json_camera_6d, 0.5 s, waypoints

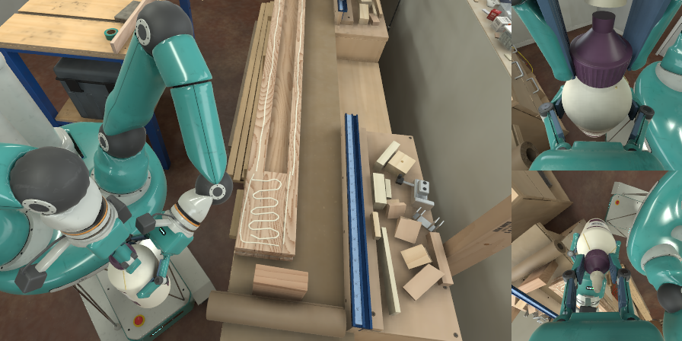R -229 145 524, -3 58 82, -82 -48 31, 39. L -240 200 589, -69 73 -2, -67 -62 42, 84. Camera 724, 3 -58 -82
{"right": {"position": [-0.229, 0.145, 0.524], "rotation": [-0.569, 0.659, -0.492, -0.822, -0.481, 0.306], "gripper": 0.039}, "left": {"position": [-0.240, 0.200, 0.589], "rotation": [-0.292, -0.304, -0.907, -0.667, -0.615, 0.420], "gripper": 0.084}}

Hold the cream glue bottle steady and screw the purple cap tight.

{"right": {"position": [-0.230, 0.144, 0.526], "rotation": [-0.980, 0.141, -0.138, -0.195, -0.803, 0.563], "gripper": 0.030}, "left": {"position": [-0.238, 0.200, 0.586], "rotation": [-0.223, -0.253, -0.942, -0.802, -0.502, 0.324], "gripper": 0.072}}
